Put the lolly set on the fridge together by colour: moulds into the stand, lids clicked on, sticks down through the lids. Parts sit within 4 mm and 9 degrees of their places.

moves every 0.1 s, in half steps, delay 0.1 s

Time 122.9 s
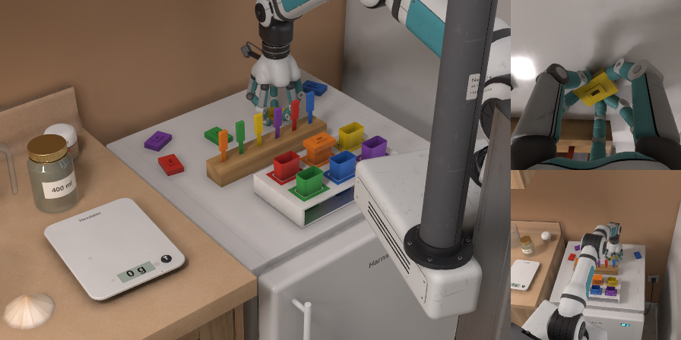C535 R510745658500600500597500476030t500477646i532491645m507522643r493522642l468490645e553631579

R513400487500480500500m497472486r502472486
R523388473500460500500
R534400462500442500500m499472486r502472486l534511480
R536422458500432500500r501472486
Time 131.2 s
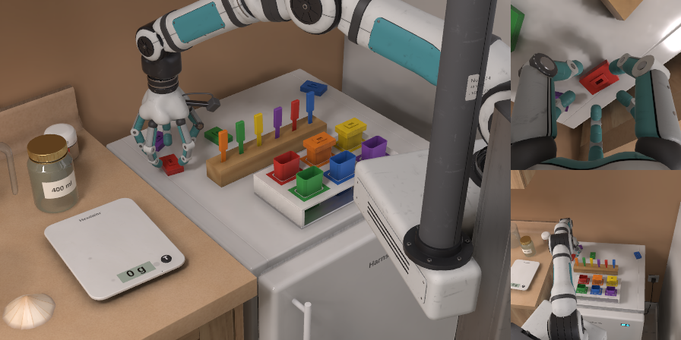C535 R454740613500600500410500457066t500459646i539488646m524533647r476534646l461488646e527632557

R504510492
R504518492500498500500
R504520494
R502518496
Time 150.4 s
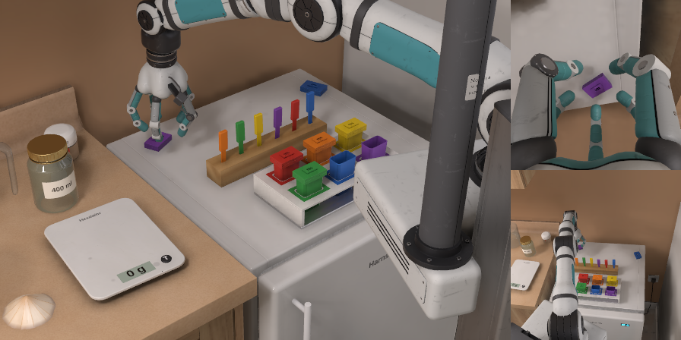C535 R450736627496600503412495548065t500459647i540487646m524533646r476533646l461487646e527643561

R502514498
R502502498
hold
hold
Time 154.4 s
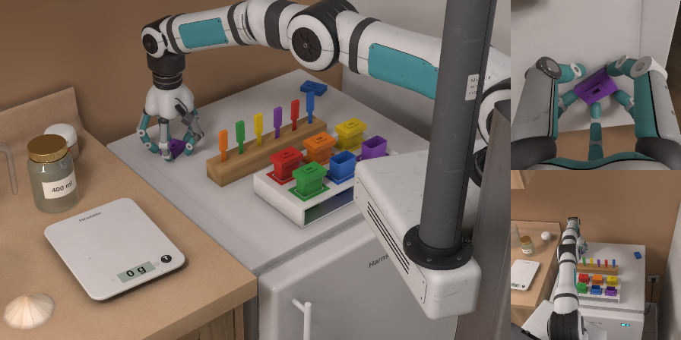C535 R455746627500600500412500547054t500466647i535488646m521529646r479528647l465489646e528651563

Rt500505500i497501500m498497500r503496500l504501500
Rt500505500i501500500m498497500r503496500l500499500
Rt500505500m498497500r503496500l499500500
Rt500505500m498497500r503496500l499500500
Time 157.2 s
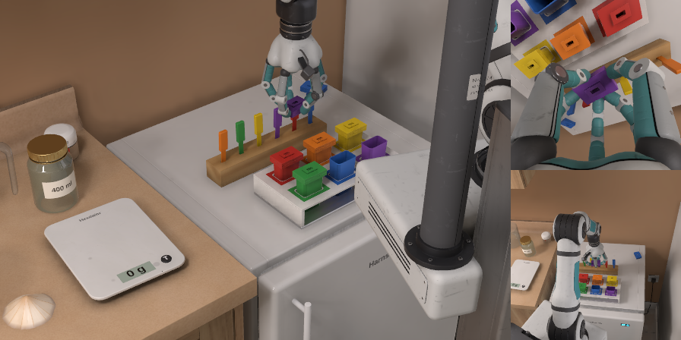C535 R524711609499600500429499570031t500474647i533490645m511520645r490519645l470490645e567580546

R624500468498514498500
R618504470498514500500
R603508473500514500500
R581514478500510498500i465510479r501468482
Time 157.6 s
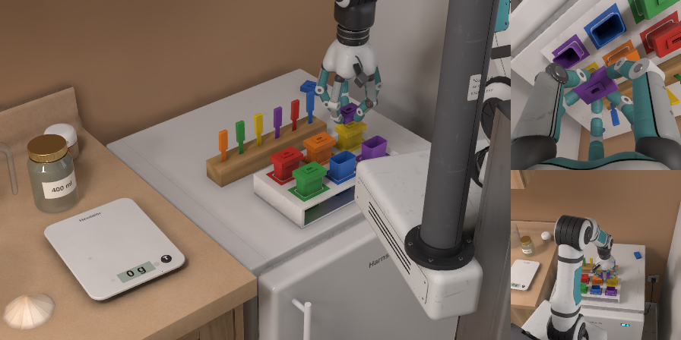C535 R548713603499600500437499577032t500474647i533490645m513520645r488519646l470490645e578574541

R553518487500506498500
R528516493
R512508497
hold
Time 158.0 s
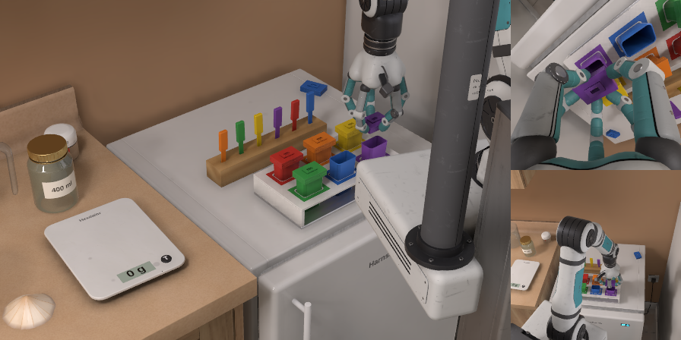C535 R556716601500600500439500579032t500474647i533489645m513519645r488519645l470490645e580574542

hold
R502512500490500498500
R504526504480498497500
R504534508476498497500t500529482i464509479m501473487r501469483
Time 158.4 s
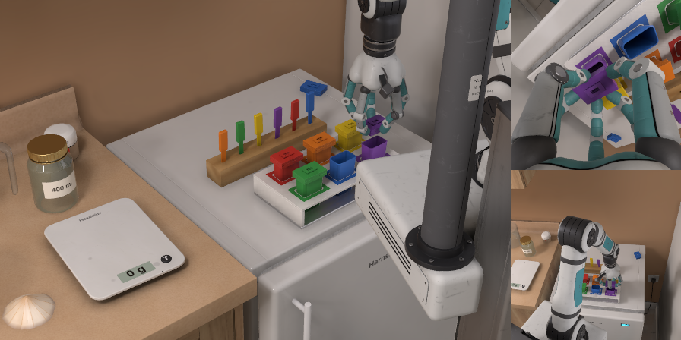C535 R556719602501600493438506578032t500474647i533489645m513519645r488519646l470490645e578577546

R504532506478498497500
R504524502486498497500
R504512498496500500500l535509479
R502504490
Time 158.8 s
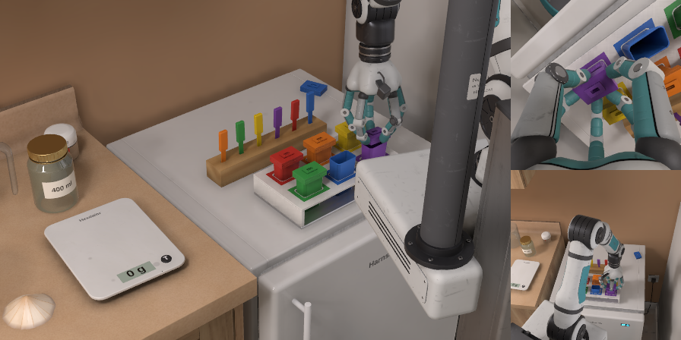C535 R556724602503598482438516577032t500474647i533489645m513519645r488519646l470490645e576582554

R501500486504500500500
R501502486514500501500
R502504490524500503500
R502506496522500503500i465509480m501474487r500469483l535509479
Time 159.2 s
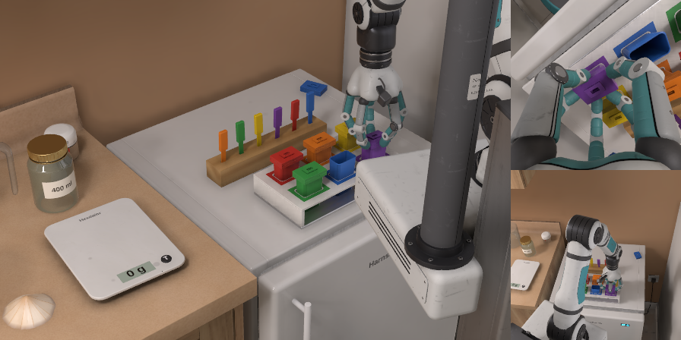C535 R556725600502600492438508578032t500474647i533489645m513519645r488519646l470490645e576580550

R504506502514500503500
R504512502
R502516500i464509479l535508479
R502518498i465509480m501474488
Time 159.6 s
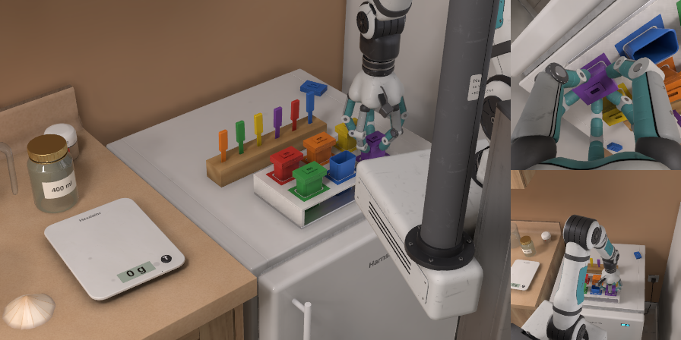C535 R556727601501600498438502578032t500474647i533489645m513519645r488519645l470489645e576579550

R504522496r500470484l534508481
R504524496t500528484i467512482m483476480r518473478l532512481
hold
hold
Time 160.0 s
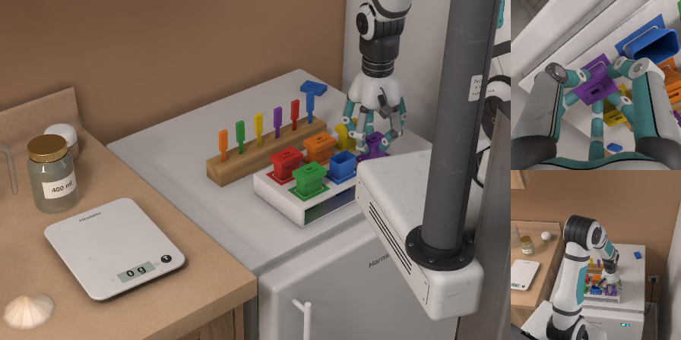C535 R556727601501600498438502578030t500475646i533490645m510520644r491520645l470491645e576580551

hold
R502522498
hold
R502520498t500521489i474507488m490480487r512478485l525507487
R502512498t500507497i491503497m496493497r504492496l509503497
R502502498t500499500i500500501m500500501r500500501l500500501
R502502498m501500500r500500499
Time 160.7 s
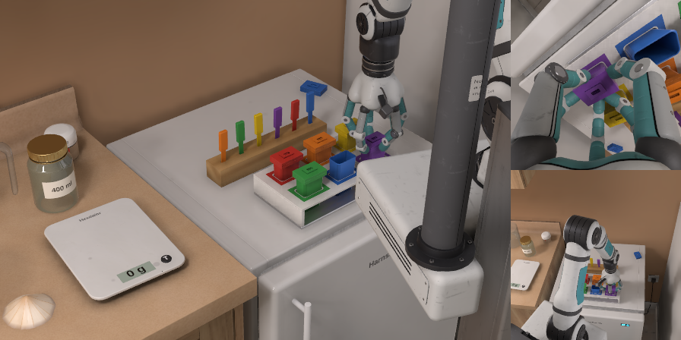C535 R556727601501600497438503578033t500474646i534490645m510522644r491521645l469491645e576580550

R502502498i500500499r500500499l500500499
R502500498t500500499i500500499m500500499r500500499l500500499
R502496498t500498500i502500499m501502499r499502500l498500499
R502484498t500491500i506498501m507507501r493507501l493498501
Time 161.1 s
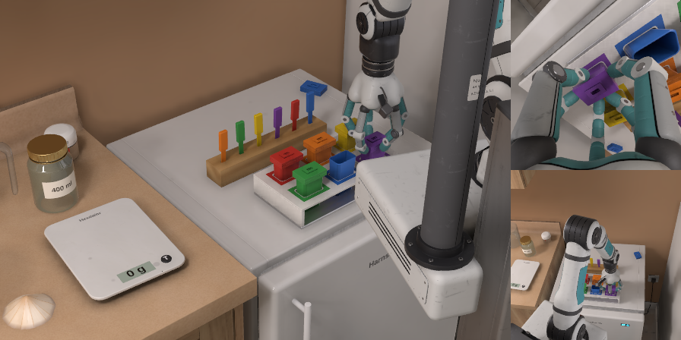C535 R556727601501600498438503578036t500472646i536489645m511523644r490523645l467490645e576579550

R502466502502502500500t500485500i511496501m512511502r487512501l488496501
R495440524502512500500t500489500i509496501m511509502r488509501l491496501
R487428553500526500500i504498501l496498501
R478448589500540500500m503502501
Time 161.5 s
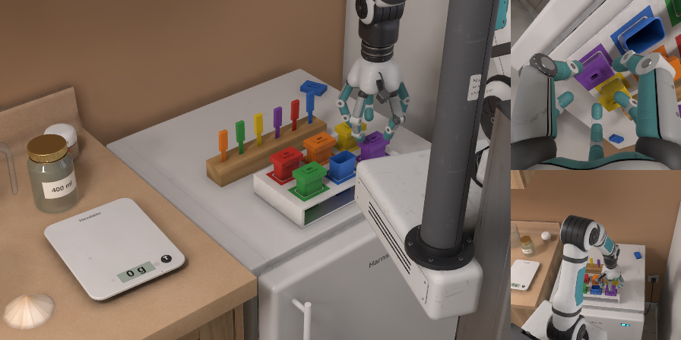C535 R554716607501600498445502584064t500459646i545486646m522532646r477533646l457487646e578576545

R471478611500550500500i498500500m502501501l502500500
R468504621502554500500
R468516621502554500500i497501500l503501500
R468524619502554500500t500501500i497501500
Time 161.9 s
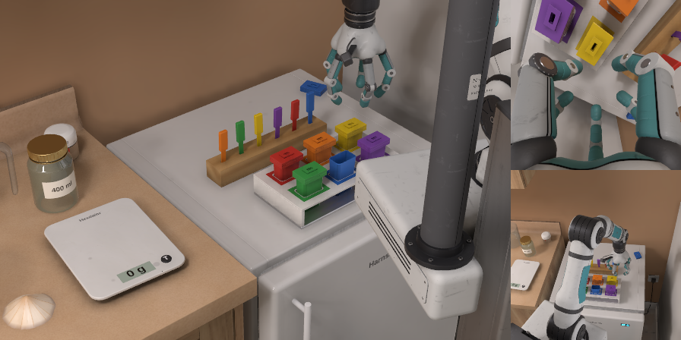C535 R547715632501600498481502598066t500458646i544486647m524533647r476533646l459487646e574587559

R468526617502552500500i497501500
R470532617504552500500i497501500l501500500
R470536615504552500500i497501500
R475538601504546500500
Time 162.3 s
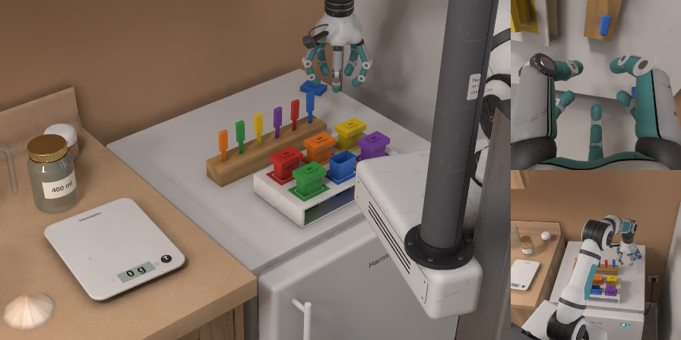C535 R540722657501600498520501598066t500459646i540487647m524533647r476533646l461487647e569607575

R478538589504540502500
R480538577504534502500
R483544563502528500500
R485548553502524500500
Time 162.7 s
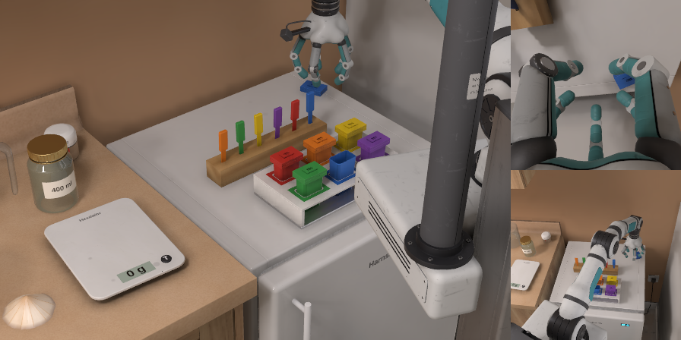C535 R535731674501600499545501589065t500459646i539488647m524533647r476533646l461487647e567630585

R492546536502516502500
R497538516502508502500
R500522504
hold
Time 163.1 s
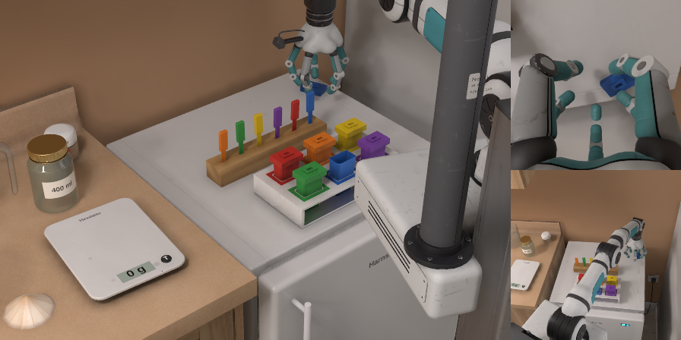C535 R534739679500600499552501585065t500459646i539488647m524533647r476533646l461487647e566645588

R502498498502500500500
hold
hold
R504506498500498500500
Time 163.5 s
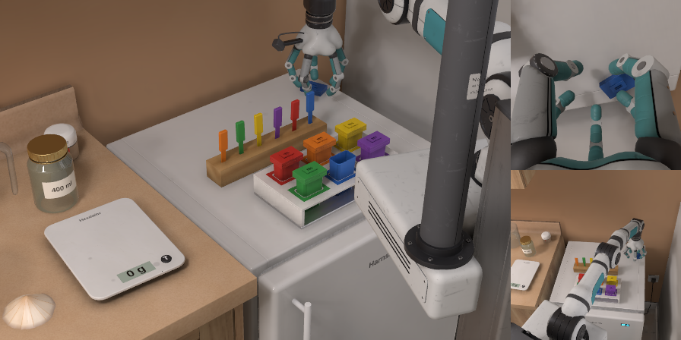C535 R534739679500600500552500585065t500459646i539488647m524533647r476533646l461487647e566644587

R504514496
R502516496500498500500
R502510496
R504502490
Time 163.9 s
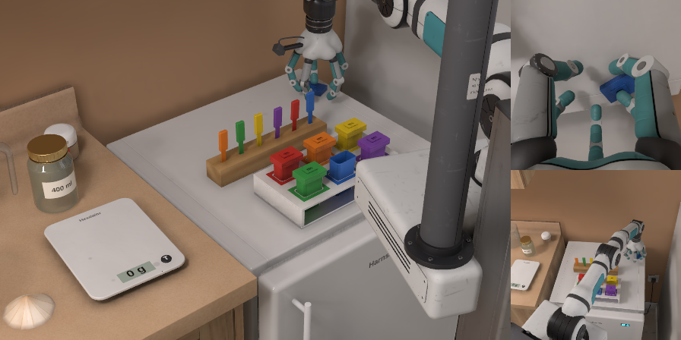C535 R534742679500600500551500586065t500459646i539488647m524533646r476533646l461487647e566647588

R509500480
R512500469
R514500461
R514500465
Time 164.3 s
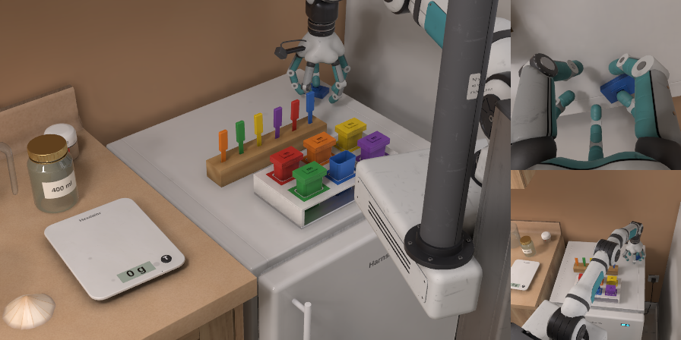C535 R536742674500600501551499586066t500459646i539488647m524534647r476533646l461487647e566636586

R511498475
R507486488m499499500
R504476504
R501482530
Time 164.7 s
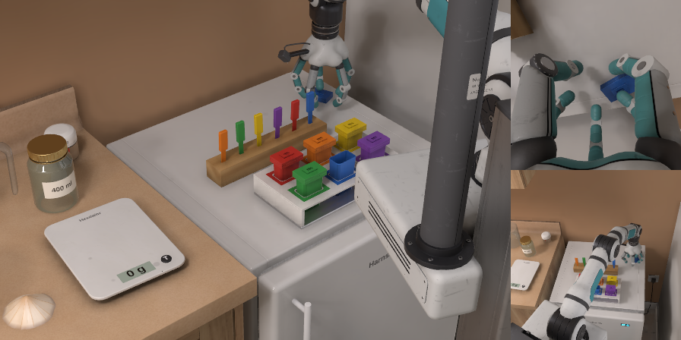C535 R537740672500600500551500586065t500459646i539488647m524533647r476533646l461487647e567631585

R498498546
R498506544
R499504530
R501498512
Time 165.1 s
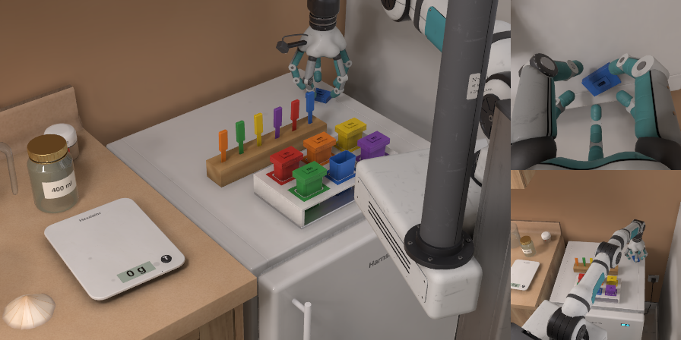C535 R536740680500600500551500586065t500459646i539488647m524533647r476533646l461487647e567646588

hold
hold
hold
R502512500
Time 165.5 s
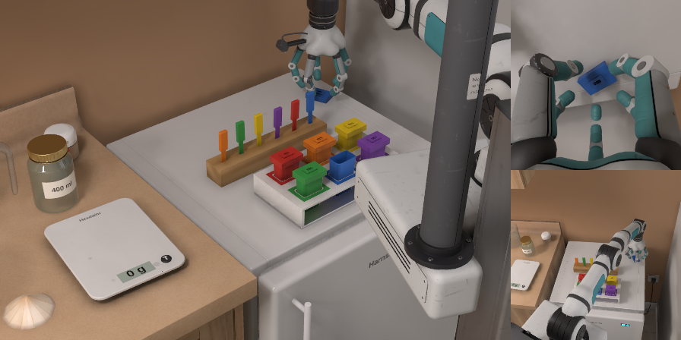C535 R536740681500600500551500586065t500459646i539488647m524533647r476533646l461487647e567647588

R500524500500502502500
R500528498
R502520498
R504510496
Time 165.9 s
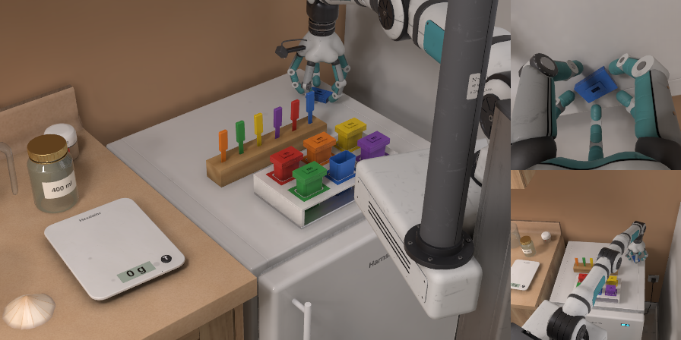C535 R535746681500600500552501586065t500459646i539488647m524533647r476533646l461487647e567654588

hold
hold
Rm501500500
R502498498t500501500i498500500m499499500r500499500l501501500
Rt500504500i495501500m497496500r502497500l505502500
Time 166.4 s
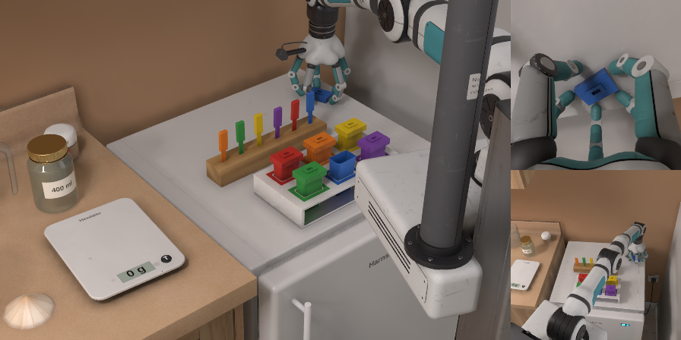C535 R536746681500600500552500586065t500459646i539488647m524533646r476533646l461487647e567654588

hold
Rt500504500i495502500m497496500r502497500l505501500
Rt500504500i495502500m497496500r502497500l505501500
Rt500504500i495502500m497496500r502497500l505501500
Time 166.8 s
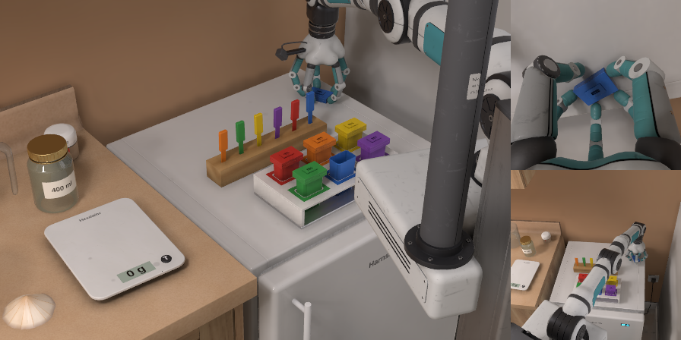C535 R536746681500600500552500586056t500464646i534489647m521529646r478530646l465489647e567654588

Rt500504501i500500499m497496500r502497501l500499500
Rt500504500i500500499m497496500r502497500l500500499
Rt500505500m497496500r502496500
Rt500505500m501500500r503496500
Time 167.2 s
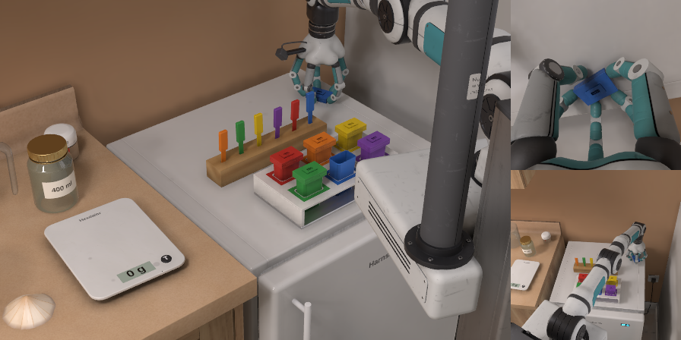C535 R536746681500600500552500586047t500469647i534489646m518525647r481527646l465489647e567654588

Rt500505500m501501500r503496500l500500501
Rt500505500r503496500l500500501
Rt500505500r500499500
Rt500505498i492502498m495493497r505493497l508503497
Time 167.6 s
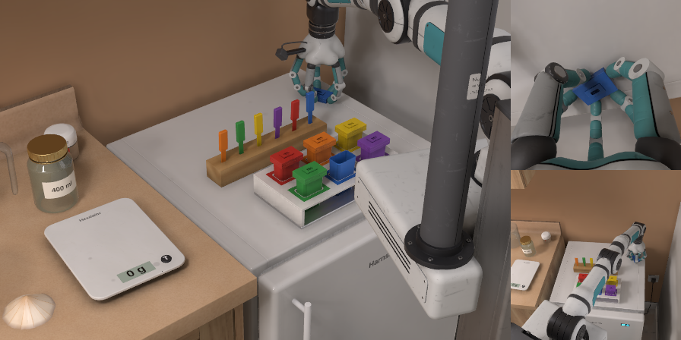C535 R536746681500600500552500586041t500474647i534489646m518525647r483524647l465489647e567654588

Rt500514492i478506491m486481489r513482489l522507490
Rt500523486i467510482m480472481r520472479l533511482
Rt500525485i466510480m481473480r519471478l535511480
R502490496t500524485m483474481l534510481
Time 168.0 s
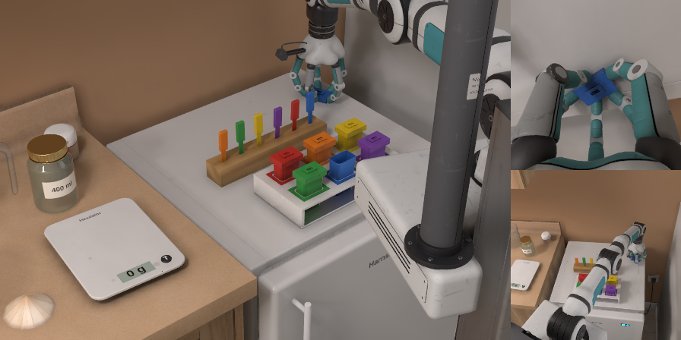C535 R536746681500600500552501586032t500476646i531491646m512521644r489522644l468490646e567654588

R502476496t500525484m493475485r506473484l534509480
R502446490502498500500i466510480m496474486r504472485
R505418480502494500500t500524485m497473486r503472485
R504406466500488500500
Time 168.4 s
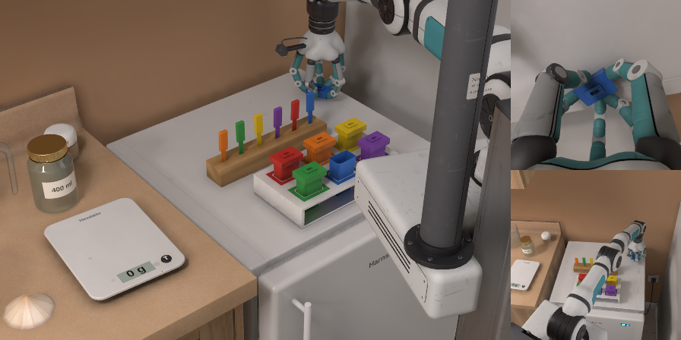C535 R536739680500600500551500586030t500476646i531491646m507521643r493521643l468490646e567640587

R505418446498482500500i466510479m498473486r502471484
R505430434500476500500m499473486r501471485l534510480
R506440420500470500500i465510479m500473487r501471485
R505452406498466500500m501472487r500471485
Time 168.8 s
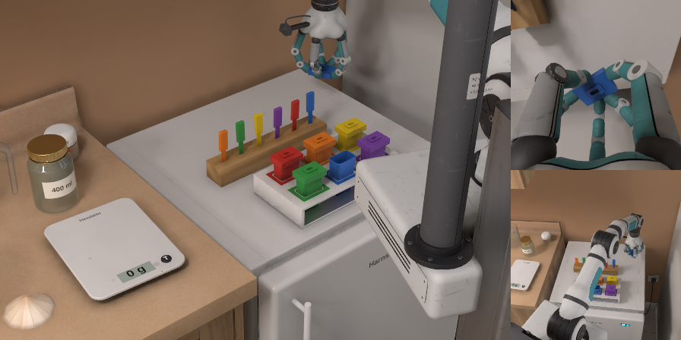C535 R536722669499600501537499593030t500475646i531491646m508521643r492521644l468490646e568614579

R505462392498460500500
R508472380498456500500t500526484m502472486r499470485l535511479
R508480372498454498500
R508488372498454498500i465511478m503472487r497470485
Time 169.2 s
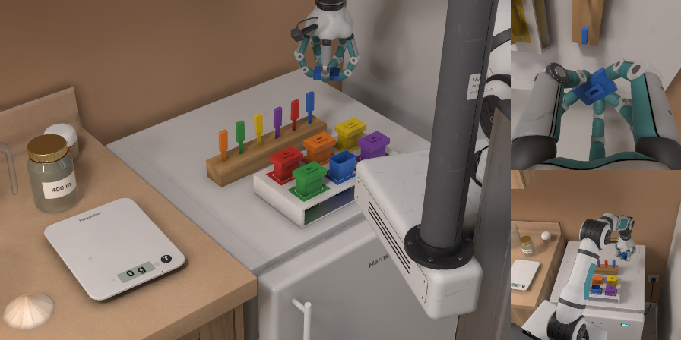C535 R537715645499600501508499600030t500475646i531490646m510520644r491520644l468490646e570593564

R506494372498454500500
R506498372498454500500
R506498372498452500500m503472487r497470485l535512479
R508498372498452500500
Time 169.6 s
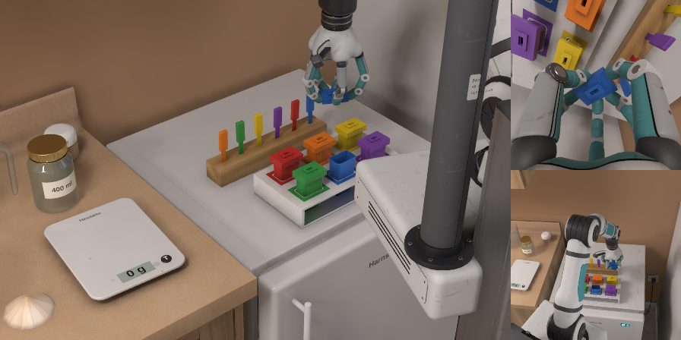C535 R538714618500600501473499596031t500475646i531490646m511520644r489520644l468489646e572580549

R508500380498456500500
R507504394500462500500m503471486
R504506418500470500500
R505508446498480500500
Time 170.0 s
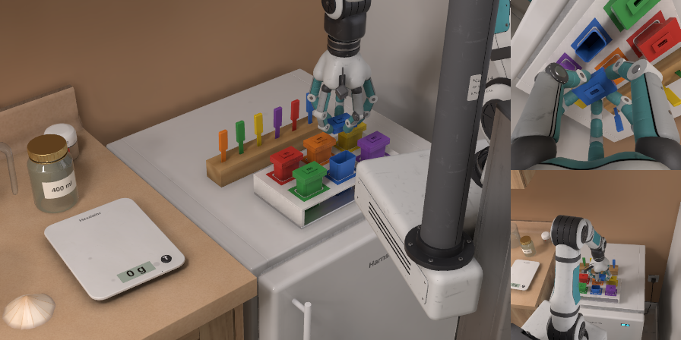C535 R539715594500600501445499583033t500475646i531490646m514520645r487520645l468489646e574573537

R503508472498490500500
R502504490m500472485
hold
Rt500527483m499473486r501472485l536505479
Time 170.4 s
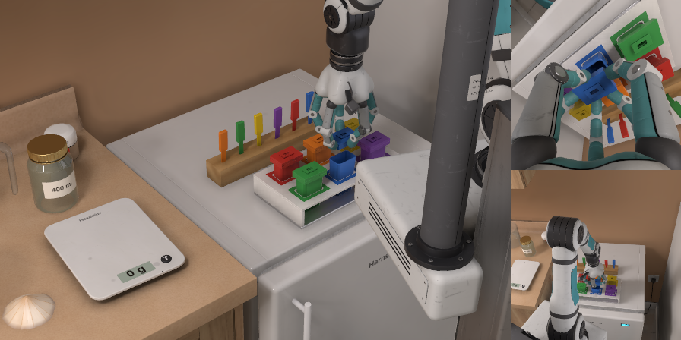C535 R539716589500600500439500579033t500474646i531489646m515519645r485519645l468494645e574573536

Ri465509478m499475488r502473486l536502480
R502506500494498500500
R502520502486498499500i464505479m499477489r501475488l535502481
R502528504480498499500
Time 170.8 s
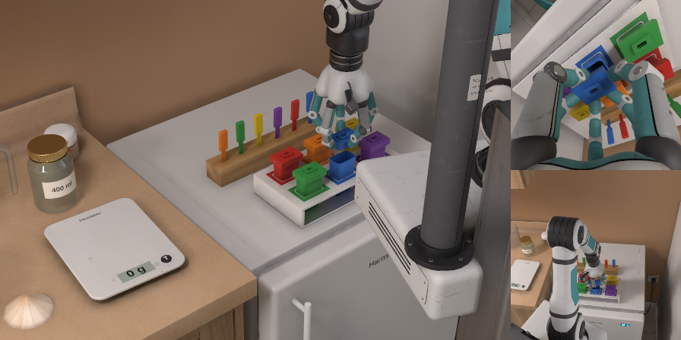C535 R539717589500600497439502579033t500472647i532494645m515518645r486518645l468493645e572575539

R504530504478498497500
R502526502484498497500t500529482i463504478m500478489r501477488l535502480
R502518500492500500500
R502508494
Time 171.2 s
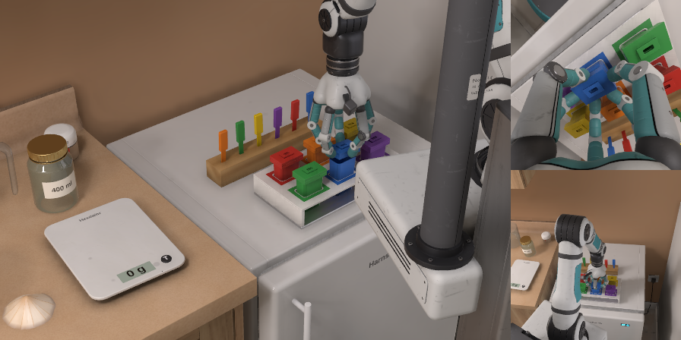C535 R539724589502599484438514577033t500472647i531494645m515518645r486518645l468492645e569580547

R503502488i463502478m500479490l535502480
R501500486510500500500r501478489
R503502488522500501500
R502504492524500503500t500530482i462501478m500480491r501479490l536502480
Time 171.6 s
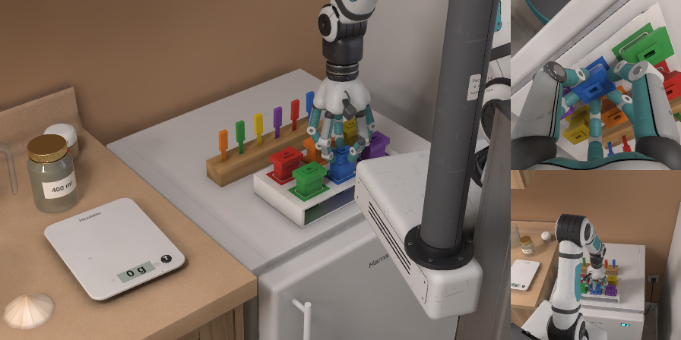C535 R539725588502599488438510578033t500472647i531493645m515518644r486517644l468491645e569578544

R502506500518500503500
R504510504i462500478m501481492r500480491l536501480
R504516502
R502520498
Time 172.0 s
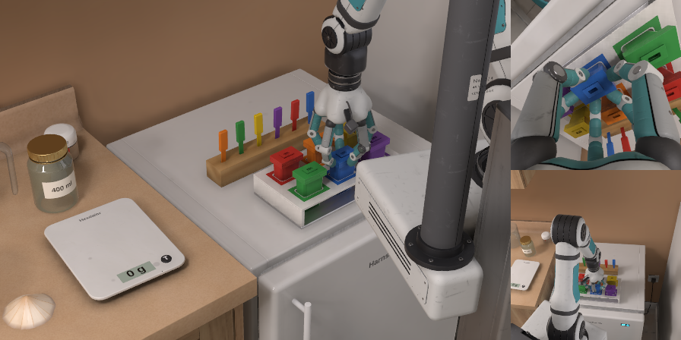C535 R539726588500600499438501578033t500472647i531493645m514518644r486518644l468491645e569578543

R502522494500500500500t500528484i468508481m482477480r518477480l533509481
R502524494
R502524494
Ri468506483m486477483r514476482
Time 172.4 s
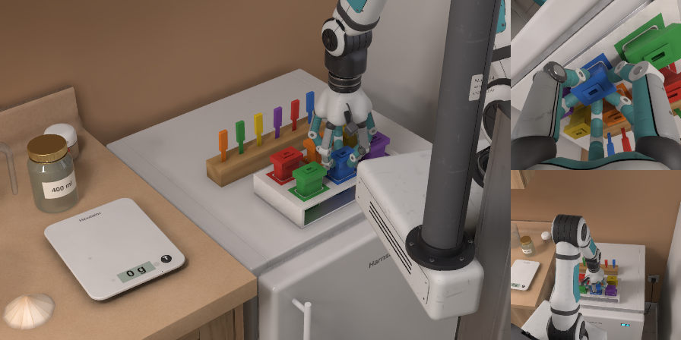C535 R539727588501600500438501578030t500474646i530495643m510519643r490519643l467493644e568578544

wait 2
R502512496t500519491i477504490m491483489r510482489l525505489
R502504496t500506498i493501498m497494498r503494498l508502498
R500502498t500499500i499500500m500499500r500499500l500500501
R500502498i499500500m500500499r500500499l499500500
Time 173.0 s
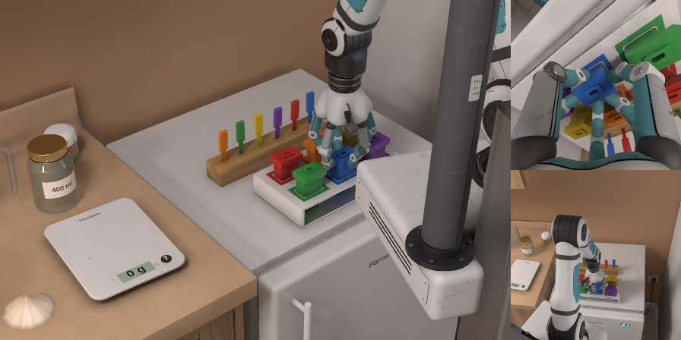C535 R539727588501600499438501578032t500473646i532495644m510520644r490520644l467493645e569578543

R502502498t500500499i500500499m500500499r500500499
R502498498t500500499m500500499r500500499
R502484498t500497500i503499500m502502500r499502500l499499500
R500466500t500491500i507496501m508508501r493508501l494496500
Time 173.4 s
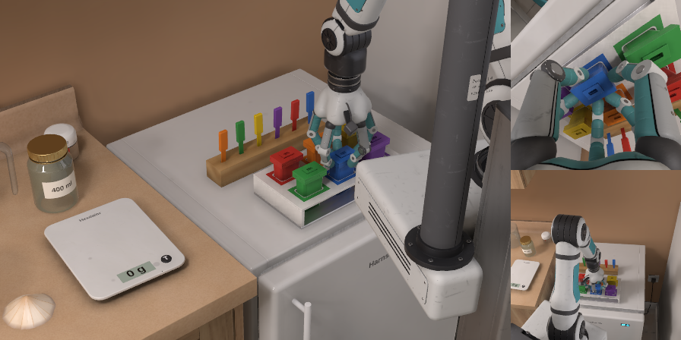C535 R539726588501600499438501578036t500470646i533494644m511522643r489521644l465493645e569577542

R485440519t500491500i509493502m510509502r490509502l493494501
R468426542t500494500i506494502m509507502r491507502l495495501
R445442569t500498501i502497502m505503502r495504502l499498501
R430468587t500500501i499499501l501500501
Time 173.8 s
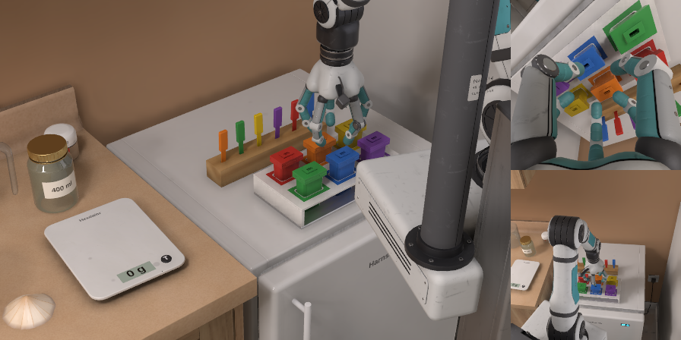C535 R532713597500600499438501578058t500462646i541488646m521530645r479530646l459487646e570576540

R423488594i497500500m501501501l502500500
R425496594502500502500i497500500r499500500l503500500
R434504583i497500500r499500500l503500500
R445508569m501500500l503501500
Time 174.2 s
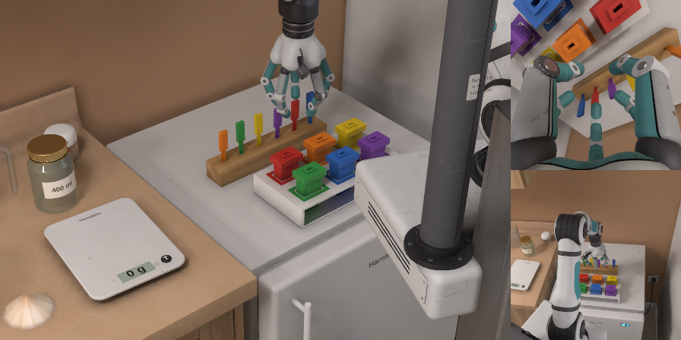C535 R516712616500600499438501578059t500462647i538488646m522531646r478530646l461487646e562586551

R462514546
R481516523l502501500
R496512506
R500502500
